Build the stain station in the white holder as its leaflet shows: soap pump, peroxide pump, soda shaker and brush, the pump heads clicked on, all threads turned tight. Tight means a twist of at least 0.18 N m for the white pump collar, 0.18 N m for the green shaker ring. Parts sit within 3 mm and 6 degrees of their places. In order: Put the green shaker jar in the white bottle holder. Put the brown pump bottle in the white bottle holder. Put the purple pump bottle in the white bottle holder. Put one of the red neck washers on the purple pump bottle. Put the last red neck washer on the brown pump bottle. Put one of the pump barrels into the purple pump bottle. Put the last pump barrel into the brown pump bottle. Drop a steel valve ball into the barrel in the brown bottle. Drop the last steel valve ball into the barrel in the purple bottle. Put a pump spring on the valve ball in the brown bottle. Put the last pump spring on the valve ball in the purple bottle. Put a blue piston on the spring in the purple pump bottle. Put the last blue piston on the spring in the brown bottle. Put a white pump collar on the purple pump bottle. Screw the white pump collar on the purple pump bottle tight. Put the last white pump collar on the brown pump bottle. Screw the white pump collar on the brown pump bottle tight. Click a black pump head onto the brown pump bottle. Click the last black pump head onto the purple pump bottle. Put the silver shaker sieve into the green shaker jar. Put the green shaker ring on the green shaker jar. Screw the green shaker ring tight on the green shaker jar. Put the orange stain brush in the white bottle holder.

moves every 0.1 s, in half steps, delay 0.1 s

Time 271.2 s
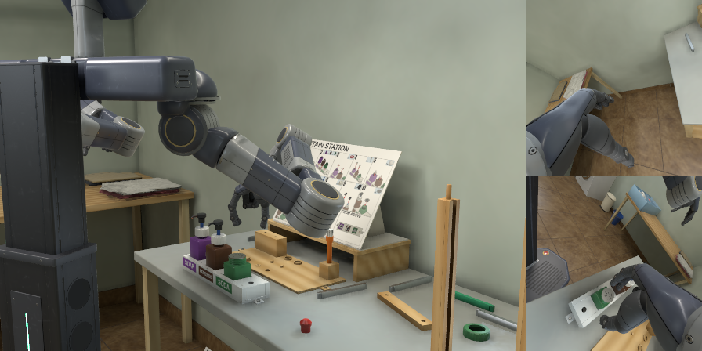C509 R495588602501600502409500542058t515510624i523583626m506583626r490540566l478539560e526561524 L367557717500600500456500410096t515512623i521394624m504394625r487393622l472396602e403539655

B477461502
B484472501
B492486501
hold
hold
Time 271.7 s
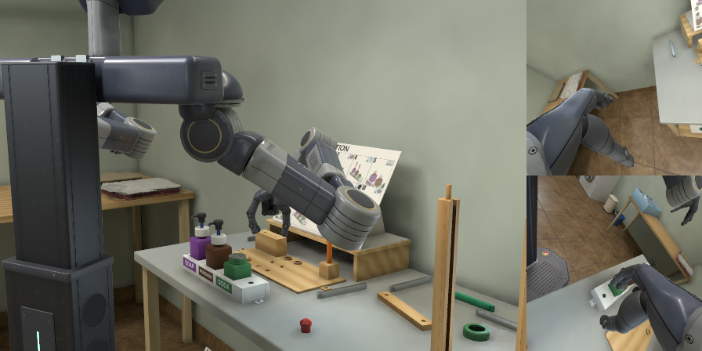C509 R505588588500600502409499542058t515510624i523583626m506583626r490540566l478539560e539561508 L376557702500600500457500410096t515512623i521394624m504394625r487393622l472396602e413539638

hold
hold
hold
hold
hold
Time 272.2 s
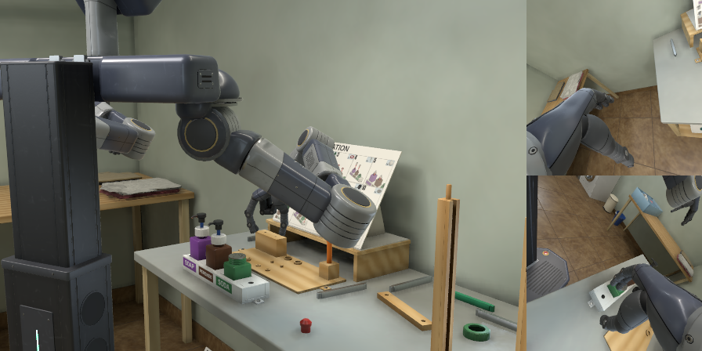C509 R504588588501600502409500542058t515510624i523583626m506583626r490540566l478539560e538561507 L376557703500600500457500410096t515512623i521394624m504394625r487393622l472396602e413539638

hold
hold
R502500498500502500500i500501500m500501500
R519506489500514500500t500495500i500506500m500506500
R542514482500530500500
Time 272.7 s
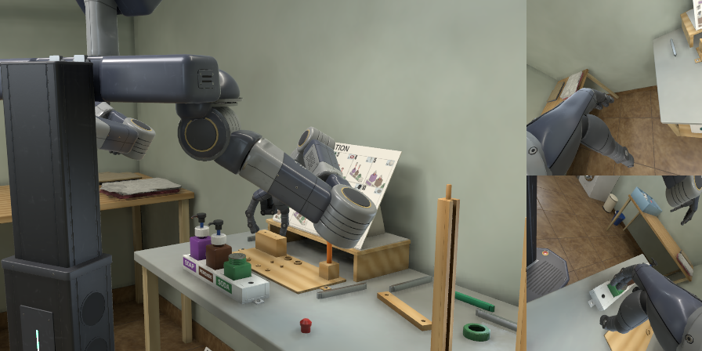C509 R506589588501600502411500546060t515509624i523585626m506585626r490540566l478539560e537562506 L375557703500600500457500410096t515512623i521394624m504394625r487393622l472396602e413539638

R565522475500546500500
R583528469500560502500t500498500e450520430
R592530467500566502500e447518433
R594530467500566500500e446518447
R594530467500566500500e450518458
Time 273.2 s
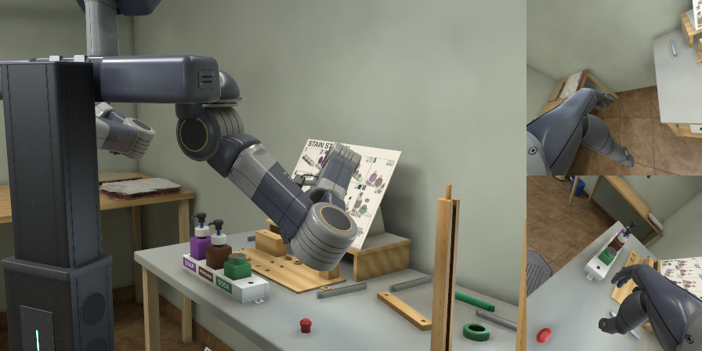C509 R526596581500600502442498582069t515505624i523589626m506589626r490540566l478539560e527566491 L375557703500600500457500410096t515512623i521394624m504394625r487393622l472396602e413539638

R592532467500566500500e453518468
R587528468500560500500e461520481
R579524473500554500500e452554517
R579526473500556498500e442578546
R585530470498562500500e447572556
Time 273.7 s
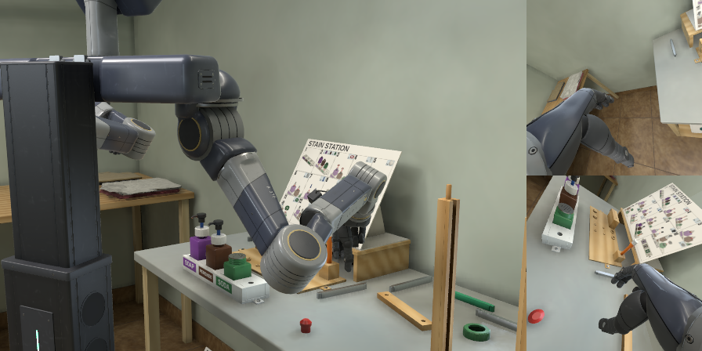C509 R550604573500600502496498600069t515505624i523589626m506589626r490540566l478539560e514574485 L375557703500600500457500410096t515512623i521394624m504394625r487393622l472396602e413539638

R590530468498566500500e459558558
R592530467500566500500e470546563
R594530465500566498500e480538563
R594532467498566498500e492528562
R592532467498568500500e505518554
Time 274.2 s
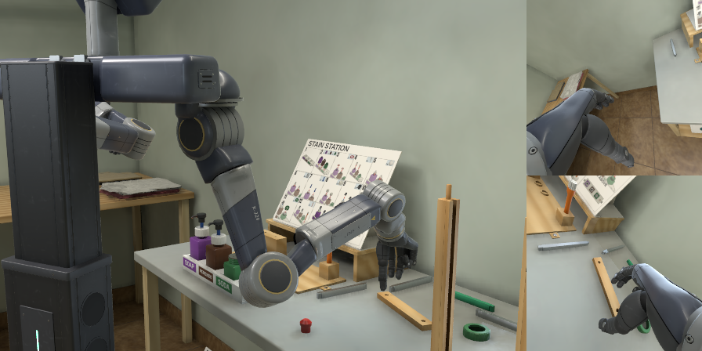C509 R576613565500600501555499583069t515505624i523589626m506589626r490540566l478539560e503589501 L375557703500600500457500410096t515512623i521394624m504394625r487393622l472396602e413539638

R592530467498568500500e517504538
R594530467498566498500e531492522
R597530469499566496500e541484517
R595528469499566496500
R593526471498566498500
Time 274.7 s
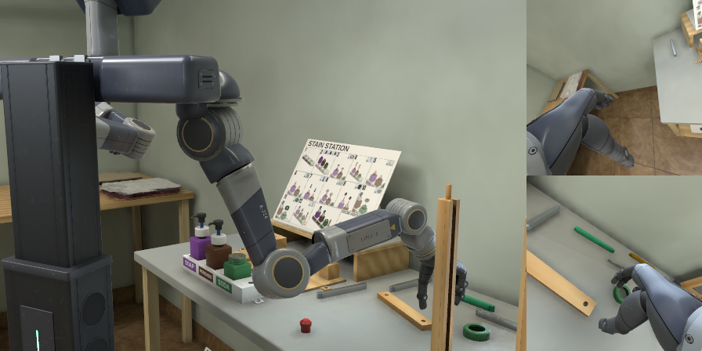C509 R601622556499600501594500535069t515505624i523589626m506589626r490540566l478539560e509589510 L375557703500600500457500410096t515512623i521394624m504394625r487393622l472396602e413539638

R583522475500558498500
R564516481499544496500
R539508489500528498500
R514500498500512498500
hold
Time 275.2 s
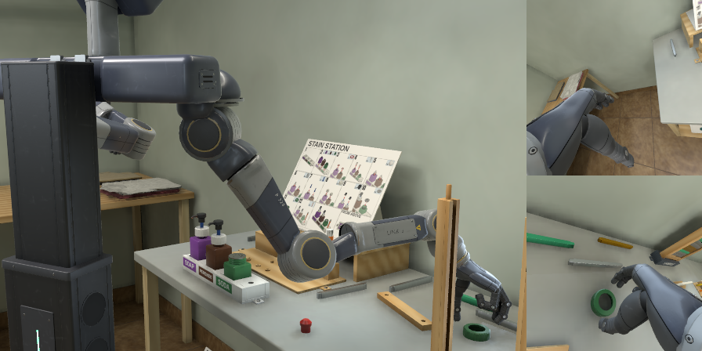C509 R619627550500600500600500494069t515505624i523589626m506589626r490540566l478539560e522583516 L376557703500600500457500410096t515512623i521394624m504394625r487393622l472396602e413539638

hold
hold
R500514500
R500530498
R498534498
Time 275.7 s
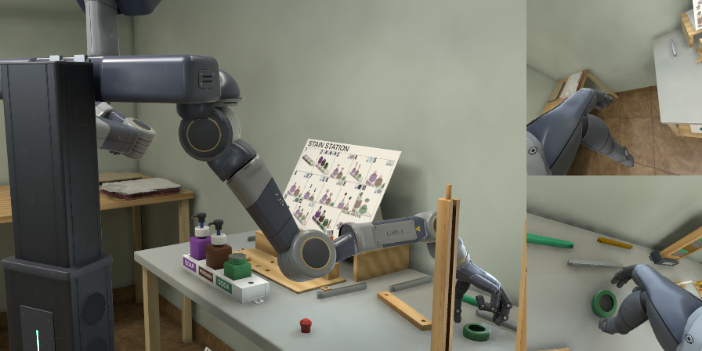C509 R619631550500600500600500494069t515505624i523589626m506589626r490540566l478539560e521583517 L375557703500600500457500410096t515512623i521394624m504394625r487393622l472396602e413539638

R498526498
R498514498
hold
hold
hold
R500500500t500505500i500496500m500495500
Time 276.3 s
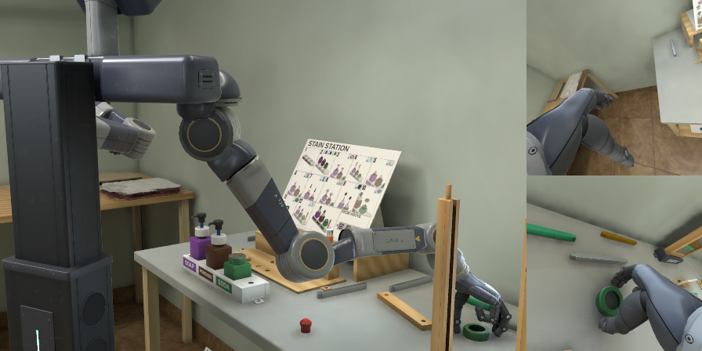C509 R619635550500600500600500494069t515505624i523589626m506589626r490540566l478539560e521584517 L376557703500600500457500410096t515512623i521394624m504394625r487393622l472396602e413539638

hold
R498500498t500505500i500496500m500495500
Rt500504500i500496500m500495500
R498498498t500504500i500495500m500494500
Rt500504500m500494500
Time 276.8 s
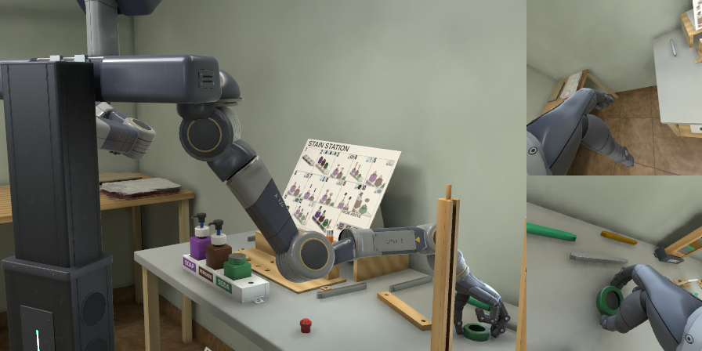C509 R619635550500600500600500494055t515511624i523582626m506581626r490540566l478539560e521584517 L376557703500600500457500410096t515512623i521394624m504394625r487393622l472396602e413539638

Rt500504500i500495500m500494499
Rt500499500i500495500m500499499
Ri500495500
R496494501t500503500i500499500m500498500
R490478503500494500500t501512499i500498499m500494499r500500498l501500498
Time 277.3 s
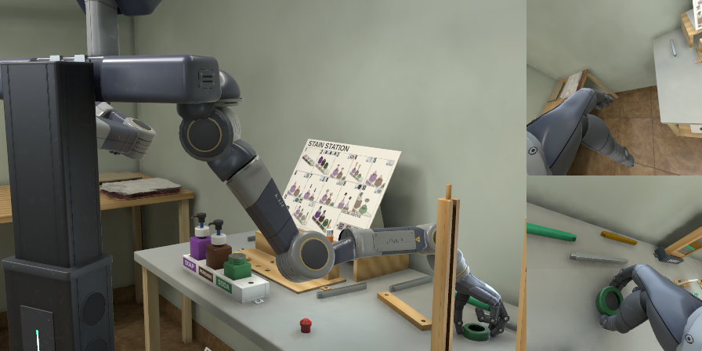C509 R619635550500600500600500494053t515510624i524577626m506578625r490540566l478539560e521584517 L376557703500600500457500410096t515512623i521394624m504394625r487393622l472396602e413539638

R479462509500484500500t501519498i500495499m500492498r500500497e494502485
R453460523498464502500t501519498i499492499m500491498l501501497e477512477
R426466536499444504500t501519497i499491499m500490498r500500497e462520475
R415474544501436504500r500500497l501500497
R415478544501434504500i499491499r500500497l500500498
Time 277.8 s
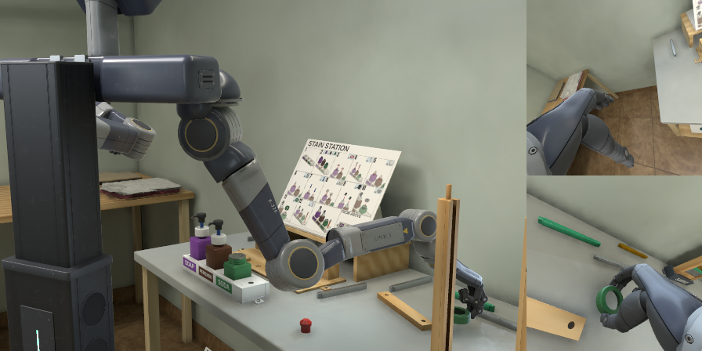C509 R607627556499600499597501526049t516514624i524578625m506577625r490540562l479540557e516586513 L376557703500600500457500410096t515512623i521394624m504394625r487393622l472396602e413539638

R413482544501432504500r500500497l500500498
R413484544501432506500r500500497l500500498
R413484544501432506500e490502487
R415482544503432506500r500501498l500501498
R415484544503432506500
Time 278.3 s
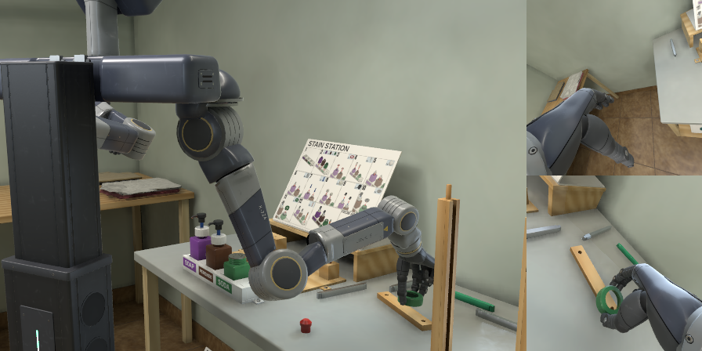C509 R582621570496600498558504581049t516514624i524578625m506577625r491540558l479540553e507590509 L375557703500600500457500410096t515512623i521394624m504394625r487393622l472396602e413539638

R413484544503432506500
R413484544503432506500r499501499l500501499
R415482544503434506500
R415484544503434508500e529486504
R415484544503432508500t500518498r500501499e535484505
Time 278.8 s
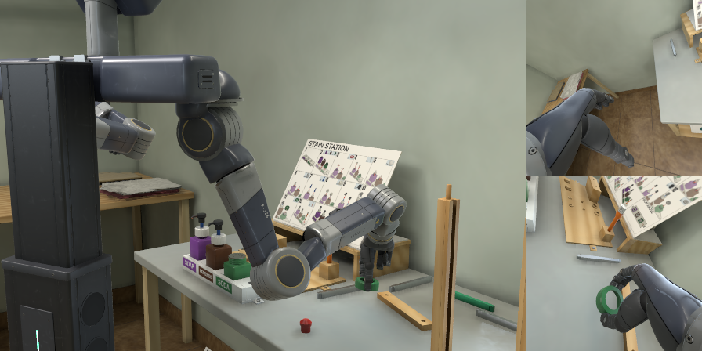C509 R558617582494600497499503600049t516514624i524578625m506577625r490542557l478541552e510589509 L375557703500600500457500410096t515512623i521394624m504394625r487393622l472396602e413539638

R415484544503432508500e534484516
R415484544503434508500e535484523
R415484544505434507500e536482529
R415484542505434507500e537482535
R415482542505436507500e536480544
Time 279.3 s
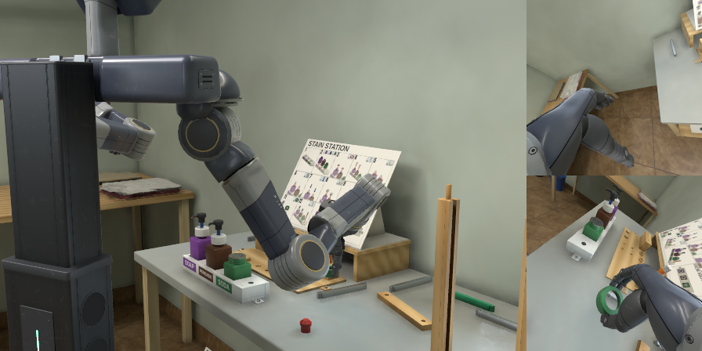C509 R535613594490599495439498579049t515513625i524578625m506577625r490542556l478542551e520584516 L375557703500600500457500410096t515512623i521394624m504394625r487393622l472396602e413539638

R415482544507436507500e535480554
R415484544507434507500e533478562
R417484541507434507500e530474571
R417482543507436507500e525472577
R415484544507436507500e518472586
